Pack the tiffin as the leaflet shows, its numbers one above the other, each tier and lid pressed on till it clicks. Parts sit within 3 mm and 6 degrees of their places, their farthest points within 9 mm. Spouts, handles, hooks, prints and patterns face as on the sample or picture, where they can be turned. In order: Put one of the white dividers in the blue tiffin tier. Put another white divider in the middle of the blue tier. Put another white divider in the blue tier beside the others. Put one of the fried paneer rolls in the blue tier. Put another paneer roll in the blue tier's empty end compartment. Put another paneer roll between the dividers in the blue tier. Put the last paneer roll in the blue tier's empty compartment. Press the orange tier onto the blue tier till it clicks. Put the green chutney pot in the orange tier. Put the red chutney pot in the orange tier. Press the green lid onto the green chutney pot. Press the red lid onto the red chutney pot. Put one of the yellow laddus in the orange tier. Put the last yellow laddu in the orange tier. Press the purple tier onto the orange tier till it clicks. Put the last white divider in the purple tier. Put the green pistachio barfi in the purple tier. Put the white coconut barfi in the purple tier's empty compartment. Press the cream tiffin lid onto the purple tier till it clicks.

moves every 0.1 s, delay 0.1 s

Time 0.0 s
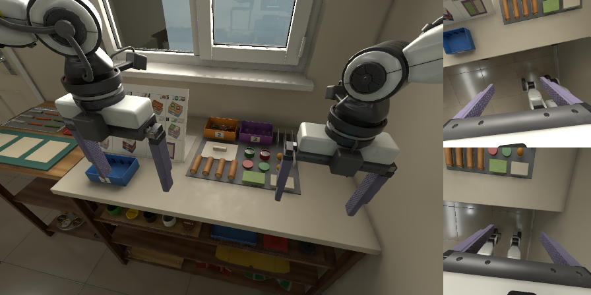C540 R550586308500600500597500474128e586481254 L460575315500600500597500474128e395492281 E514540

hold
B500500504
B500500515
B500500529
L499500500 B500500543
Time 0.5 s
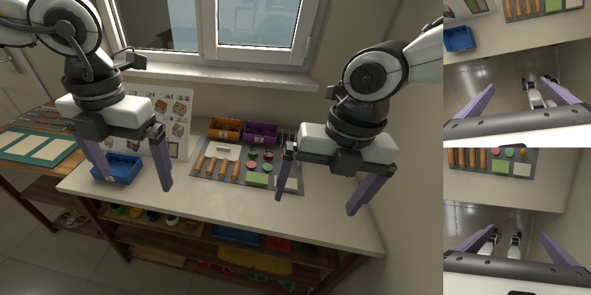C540 R549586308500600500597500474128e586481254 L460575315500600500597500474128e394492281 E514540

R499500500 B500500554
R499500501 L499500499 B500500563
L499500499 B500500569
R499500500 L499500500 B500500571
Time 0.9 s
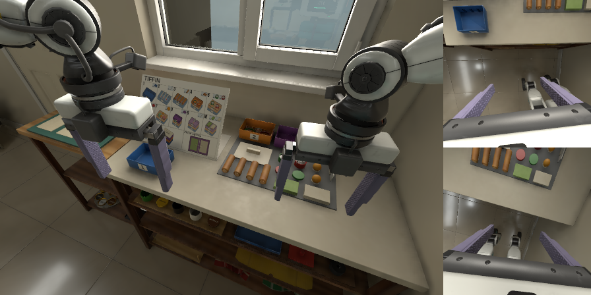C540 R549586308500600500597500474128e587481252 L460575315500600500597500474128e396492284 E514540

B500500569
B500500565
B500500559
B500500549
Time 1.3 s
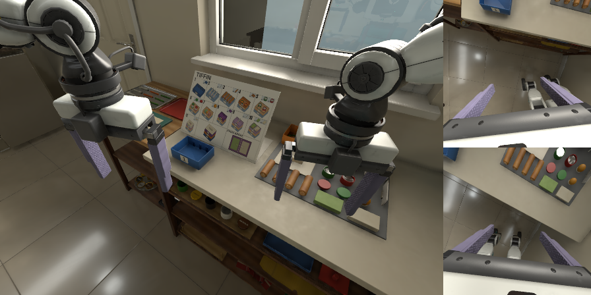C540 R549586308500600500597500474128e586481255 L460575315500600500597500474128e394492281 E514540

B500500537
R501500499 L501500500 B500500523
B501500510
R502500500 L502500500 B509500509
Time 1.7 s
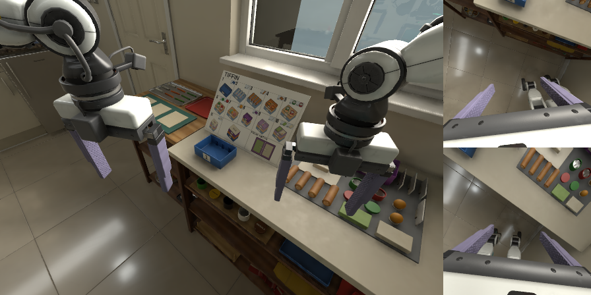C540 R549586308500600500597500474128e586481255 L460575315500600500597500474128e394492281 E514540

B524500519
R500501502 L500501503 B539501531
L499502504 B547502539
R499501502 B547502540
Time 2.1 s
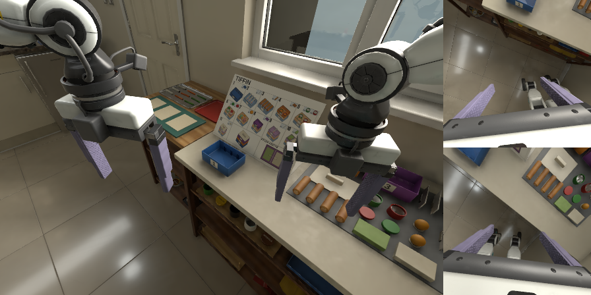C540 R550586308500600500597500474128e586481250 L460574315500600500597500474128e395492280 E514540

B540501533
B526500522
B510500509
hold
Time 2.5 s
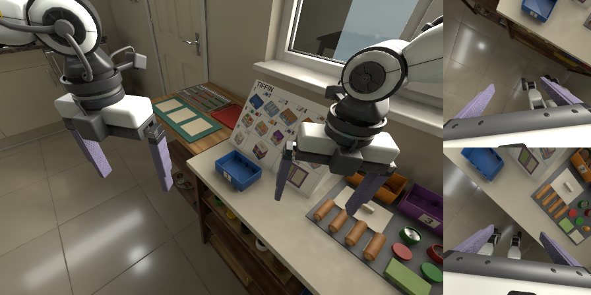C540 R549586308500600499597500474128e586481254 L460575315500600500597500474128e394492280 E514540

B499501500
B501500502
B503500503
B505500504
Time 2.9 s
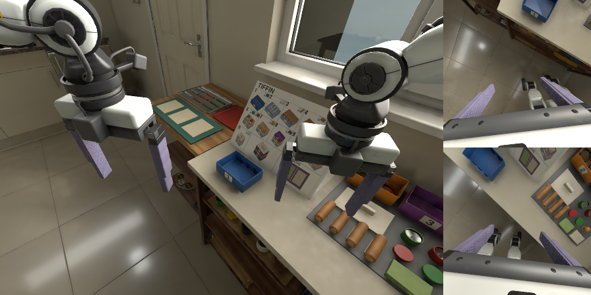C540 R549586308500600500597500474128e586481254 L460575315500600500597500474128e394492281 E514540

B506500505
B507500505
B508500506
B508500506
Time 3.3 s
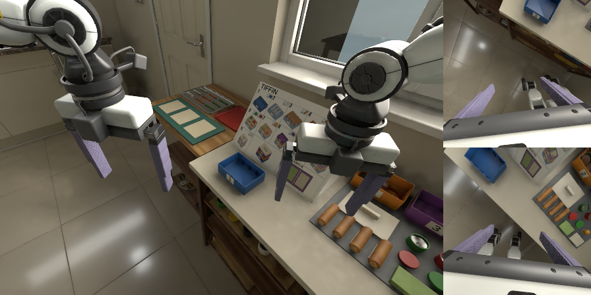C540 R549586308500600500597500474128e586481254 L460575315500600500597500474128e394492281 E514540

B508500507
B509500508
B510500508
B510500508
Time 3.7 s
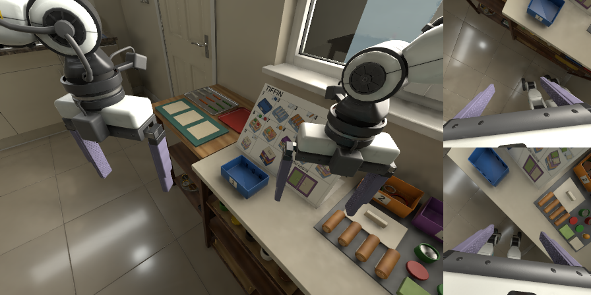C540 R549586308500600500597500474128e586481254 L460575315500600500597500474128e395492281 E514540

B510500508
B510500509
B510500509
B510500509
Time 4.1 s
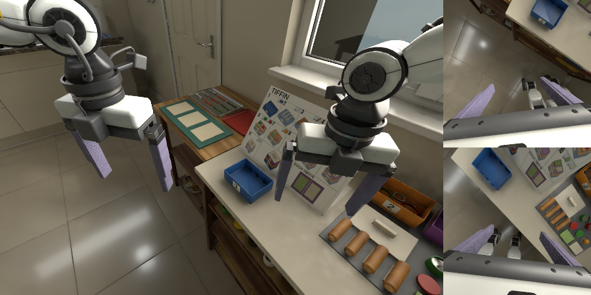C540 R549586308500600500597500474128e586481254 L460575315500600500597500474128e395492281 E514540

B510500508
B510500508
B510500508
B510500508
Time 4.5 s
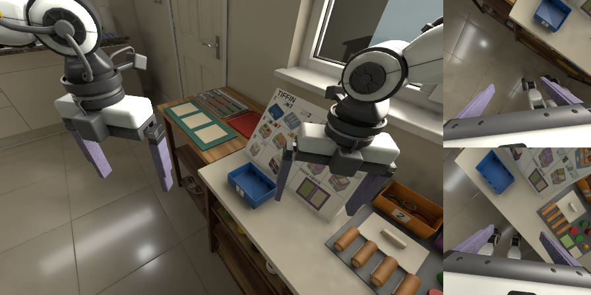C540 R549586308500600500597500474128e586481254 L460575315500600500597500474128e394492281 E514540

B509500508
B508500507
B507500506
B507500506
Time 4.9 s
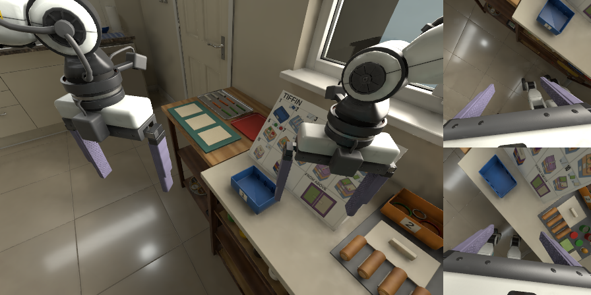C540 R549586308500600500597500474128e586481254 L460575315500600500597500474128e394492281 E514540

B506500505
B505501504
B504501504
L500500500 B503500503
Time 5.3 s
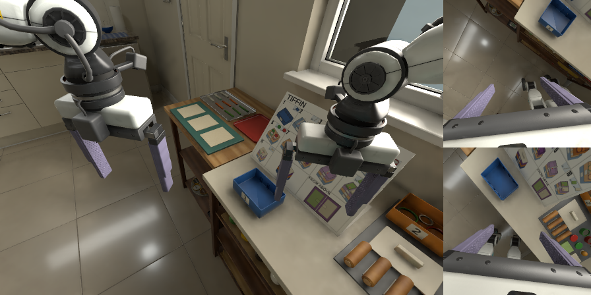C540 R549586308500600500597500474128e586481254 L460575315500600500597500474128e394492281 E514540

B503499502
hold
hold
hold
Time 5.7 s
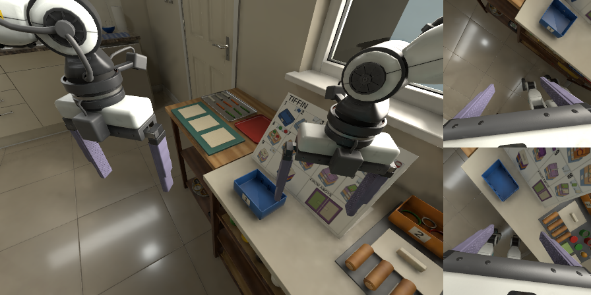C540 R549586308500600500597500474128e586481254 L460575315500600500597500474128e394492281 E514540

hold
B501500501
B502500502
B502500502
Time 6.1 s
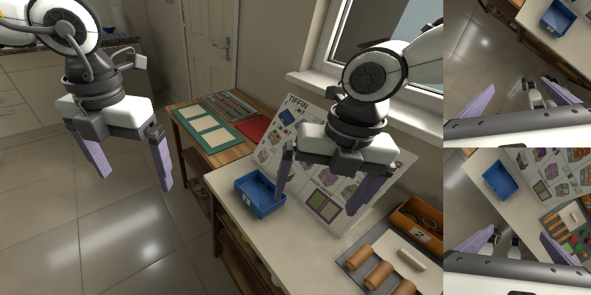C540 R549586308500600500597500474128e586481254 L460575315500600500597500474128e394492281 E514540

B502500502
B502500502
B503500502
B503500502
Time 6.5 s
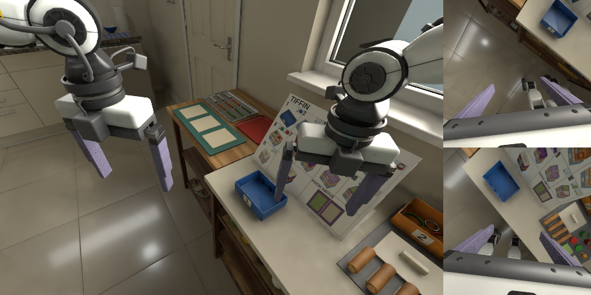C540 R549586308500600500597500474128e586481254 L460575315500600500597500474128e395492281 E514540

B504500503
B504500503
B504500503
B504500504
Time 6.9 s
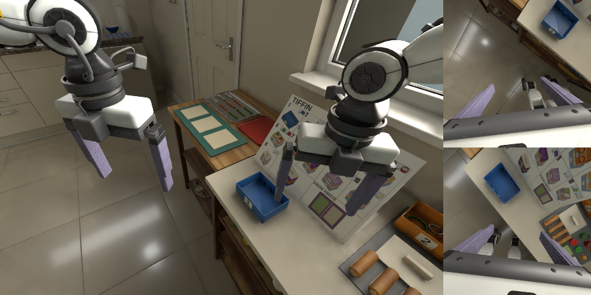C540 R549586308500600500597500474128e586481254 L460575315500600500597500474128e394492281 E514540

B504500504
B504500504
B505501504
B505500504
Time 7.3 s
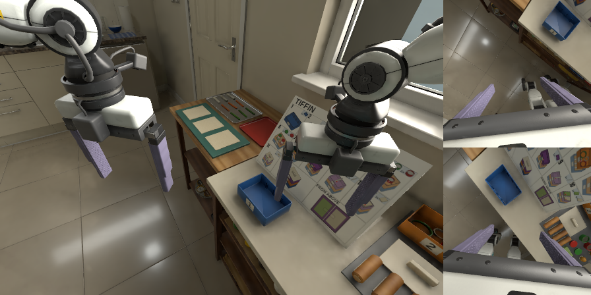C540 R549586308500600500597500474128e586481254 L460575315500600500597500474128e395492281 E514540

B505500504
B505500504
B505500504
L500500500 B505500505
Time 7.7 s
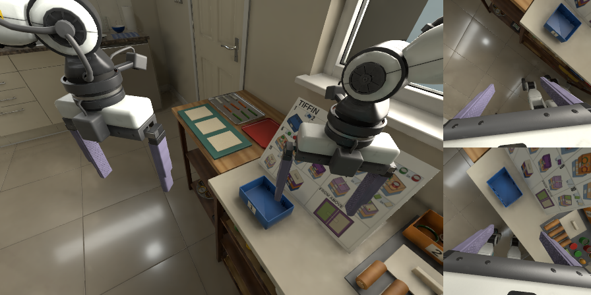C540 R549586308500600500597500474128e586481254 L460575315500600500597500474128e395492281 E514540

B506500505
B506500504
B505500504
B505500504
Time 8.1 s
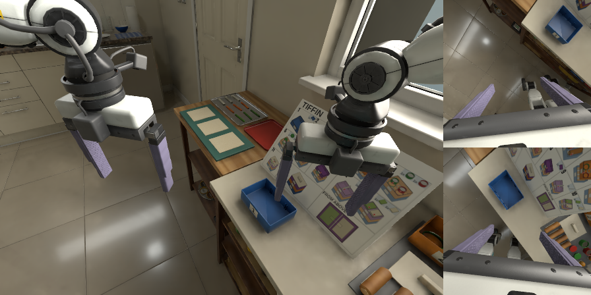C540 R549586308500600500597500474128e586481254 L460575315500600500597500474128e394492281 E514540

B505500504
B505500505
B505500505
B505500504
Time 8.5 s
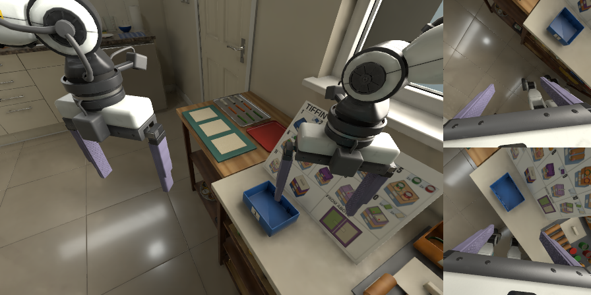C540 R549586308500600500597500474128e586481254 L460575315500600500597500474128e395492281 E514540

B504500503
B504500503
B504500504
B504500504
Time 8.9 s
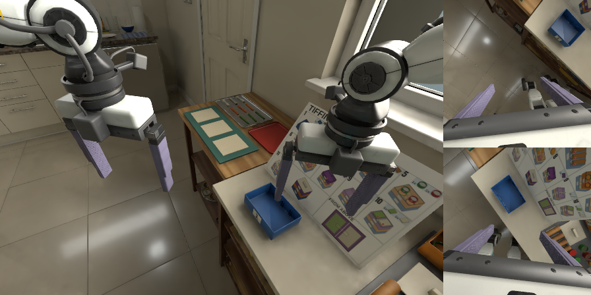C540 R549586308500600500597500474128e586481255 L460575315500600500597500474128e395492281 E514540

B504500503
B504500502
B503500502
B502500503
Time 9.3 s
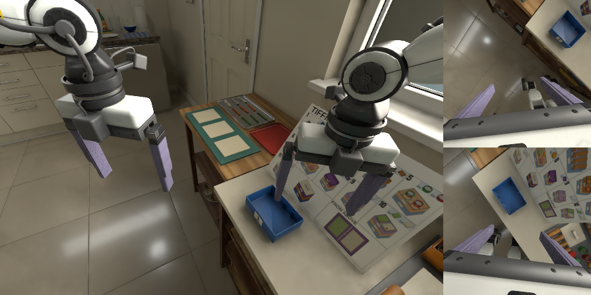C540 R549586308500600500597500474128e586481254 L460575315500600500597500474128e394492281 E514540

B502500503
B502500502
B502500501
hold
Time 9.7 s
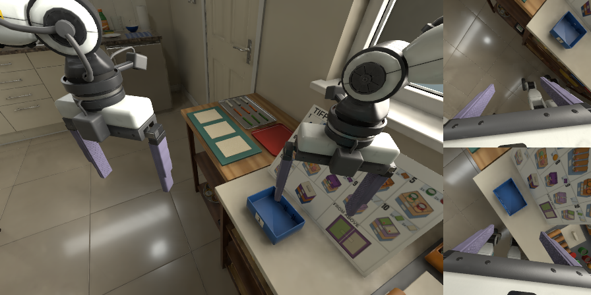C540 R549586308500600500597500474128e586481254 L460575315500600500597500474128e395492281 E514540

B501500501
hold
hold
hold
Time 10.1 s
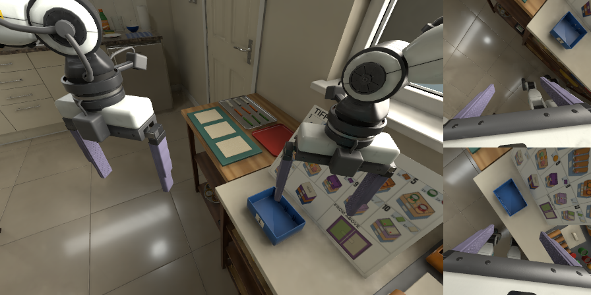C540 R549586308500600500597500474128e586481254 L460575315500600500597500474128e395492281 E514540

E499500
E486501
E459504
E426507
E400510
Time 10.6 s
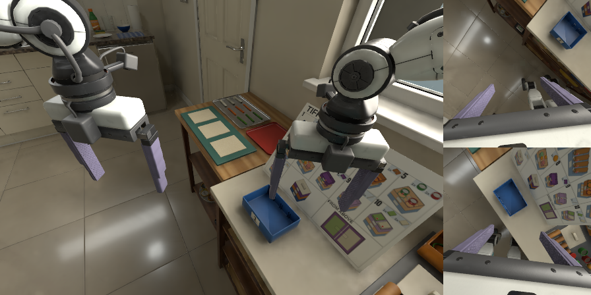C540 R545586311500600500598500480128e584481260 L455574312500600500598500480128e391492275 E511541

E388511
E396510
E421508
hold
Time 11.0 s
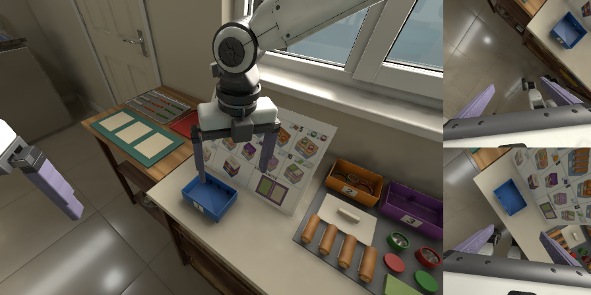C543 R500585322500600500596500529128e559480296 L420573280500600500596500529128e383491217 E482543

hold
hold
hold
hold
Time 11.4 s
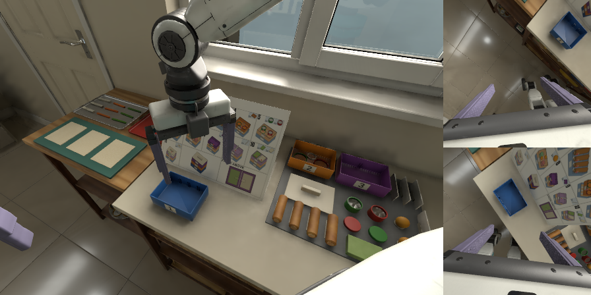C544 R490585321500600500592500539128e552479302 L415573271500600500592500539128e385491204 E476544

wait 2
R509499499500501500460e511501503
R520498499500503500460e525503505
R533496499500505500460e541507507
R543495498500506500500e554512508
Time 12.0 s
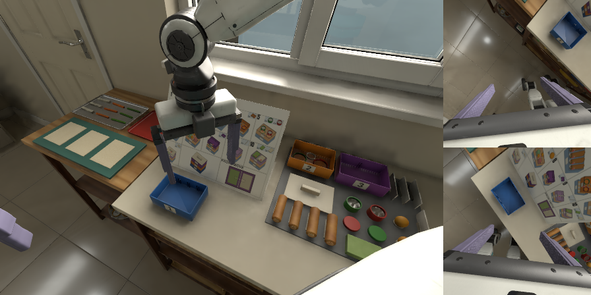C544 R496584321500600500593500537126e563481304 L415573271500600500592500539128e385491204 E476544

R548496497500507500460e560518506
R551498497500508499460e562525503
R552502497499508499460e562533500
R552505497499508499462e561540496
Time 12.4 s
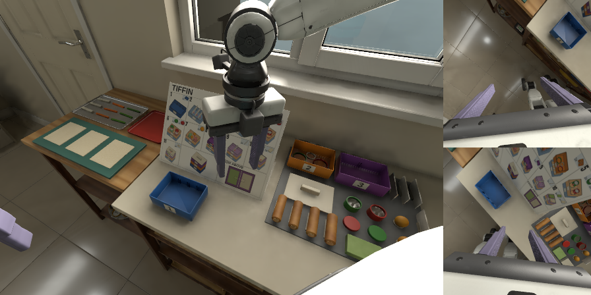C544 R517583319499600501597500526044e591492305 L415573271500600500592500539128e385491204 E476544

R551509497500508499500e557547492
R550513497500508499500e553552487
R549515497499507499500e548555481
R550516497499507499500e542554473
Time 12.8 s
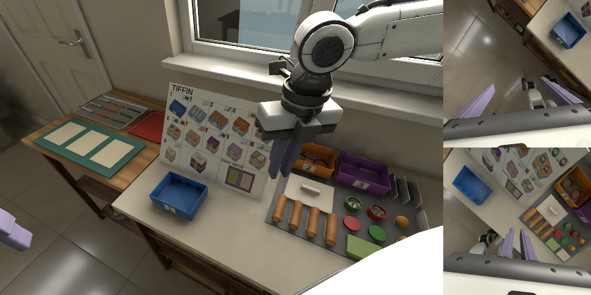C544 R537586318499600500599501515016e610509300 L415573271500600500592500539128e384491204 E476544

R550516497500508499500e537552466
R550516497500508499500e531548460
R551517497500507498500
R550517497500507499500
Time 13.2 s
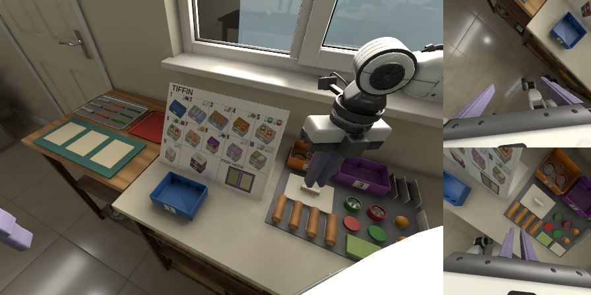C544 R562594316499600500600501502016e630538279 L415573271500600500592500539128e384491204 E476544

R549516497499508499500e514531454
R550516497499507499500e509521456
R550516498500507498500e507513457
R550516498500508499500
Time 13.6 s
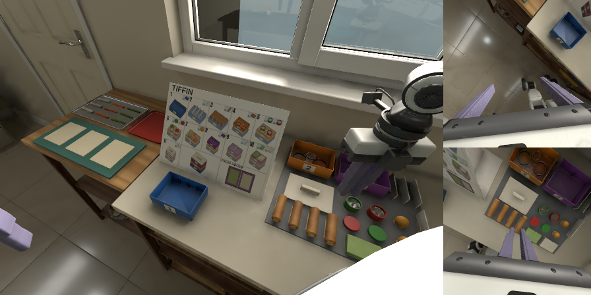C544 R584601315499600500600501490016e635549258 L415573271500600500592500539128e385491204 E476544

R550516497500507499500e502504463
R550517497500507499500e501498468
R549517498500507499500e500498472
R549517498500508499500e498503478
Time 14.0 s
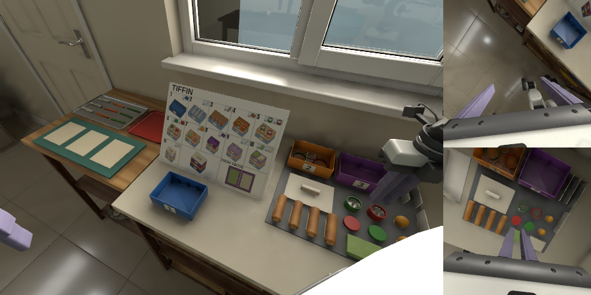C544 R603608313499600500598501480016e635550246 L415573271500600500592500539128e385491204 E476544

R549517498500508499500e498503482
R548518498500507499500e498503486
R548518497500507499500e498503490
R547519497500508499500e498504494
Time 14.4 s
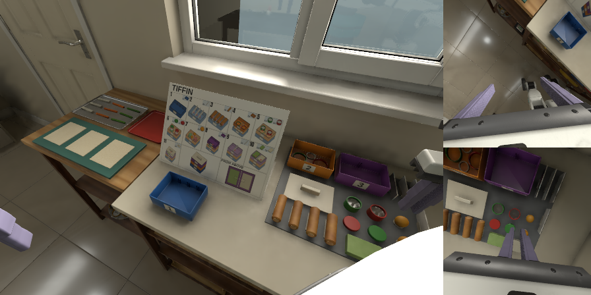C544 R628617312499600500595501467016e634552237 L415573271500600500592500539128e385491204 E476544

R546519498500508499500
R543519498501507500500
R530519499501504499500
R516518500500502499500
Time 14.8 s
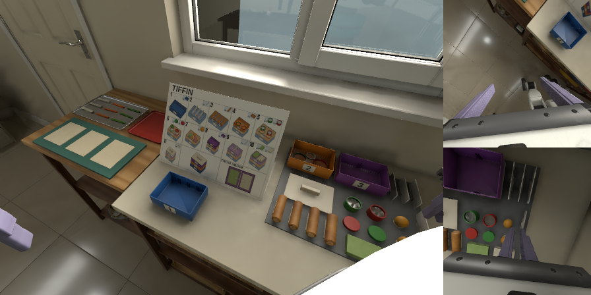C544 R647626310499600500590501457016e634553237 L415573271500600500592500539128e384491204 E476544

R506512500500501499500
hold
hold
hold
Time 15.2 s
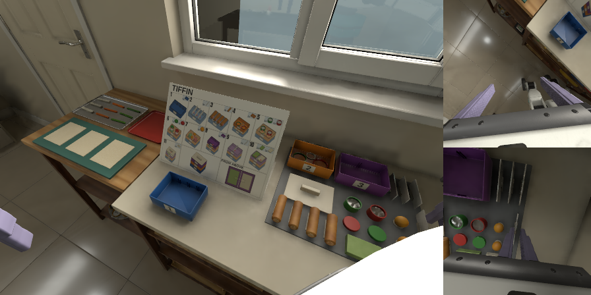C544 R650630310500600500590500456016e634553237 L415573271500600500592500539128e385491204 E476544

R497507501500501500500
R495514500e499506501
R496516500e499506501
R498515500e499505501
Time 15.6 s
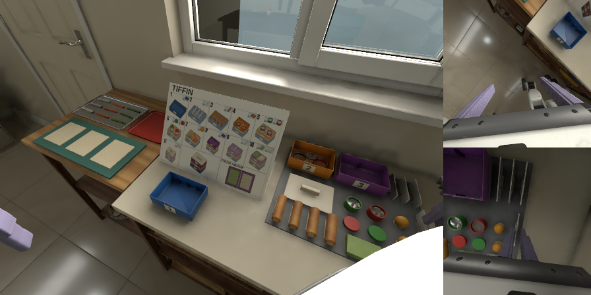C544 R649633310500600500589500455016e634554237 L415573271500600500592500539128e385491204 E476544

R500512500
R500510500
hold
hold
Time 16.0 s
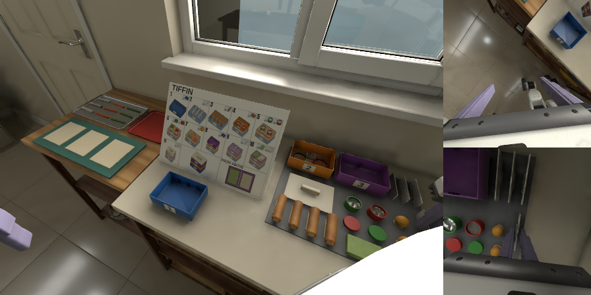C544 R648638310500600500589500455016e633555238 L415573271500600500592500539128e385491204 E476544

R500500500
R500500500500500500484
hold
R500500500
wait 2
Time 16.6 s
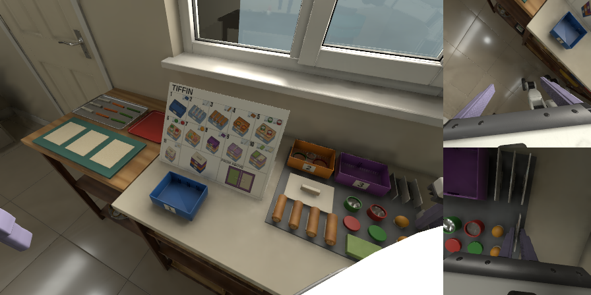C544 R648639310500600500589500455016e633555238 L415573271500600500592500539128e385491204 E476544

hold
hold
hold
R500492500
R498484500
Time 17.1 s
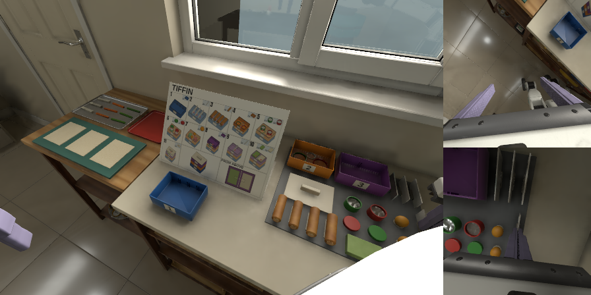C544 R648638310500600500589500455002e633555238 L415573271500600500592500539128e385491204 E476544

R490476501
R480471502e500497496
R467473504500500500500
R457478506
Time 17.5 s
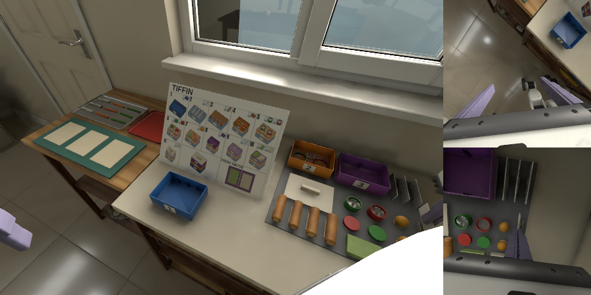C544 R642627311500600501589500455002e634554236 L415573271500600500592500539128e385491204 E476544

R450486507500500500500
R448493507e501502512
R447497507
R447498507501500501500
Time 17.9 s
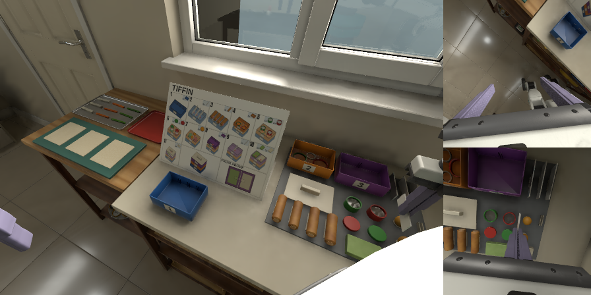C544 R623622314501600501589499455002e634553239 L415573271500600500592500539128e385491204 E476544

R447498507e502496524
R447498507e501495531
R447498508e500490538
R448498508501500500500e498483543
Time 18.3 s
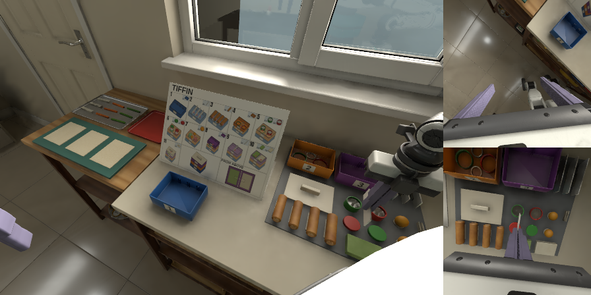C544 R596621318502600502589499455002e635549256 L415573271500600500592500539128e385491204 E476544

R448498507e494472550
R447498507
R446498507500499501500
R447498507
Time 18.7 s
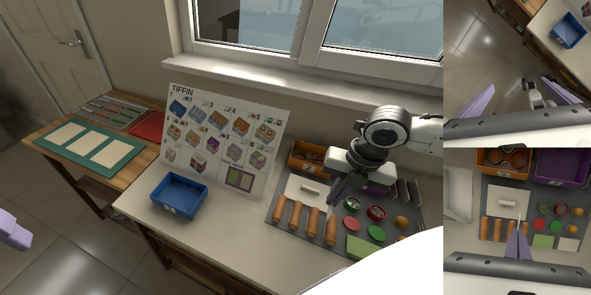C544 R572620321503600503589499455002e630537280 L415573271500600500592500539128e385491204 E476544

R447498507501500501500
R447497508
R447497508
R447498508
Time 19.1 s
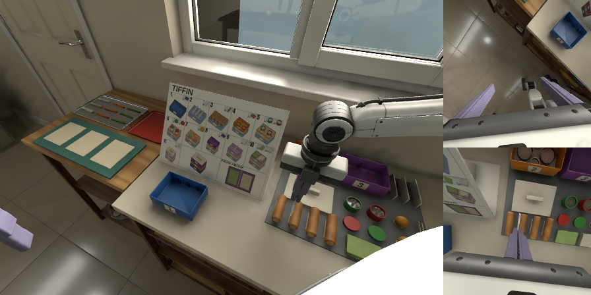C544 R552619324503600504590499456002e618530298 L415573271500600500592500539128e385491204 E476544

R447498508501500500500
R447498507
R447498507501499501500
R448499507501499501500e451495520
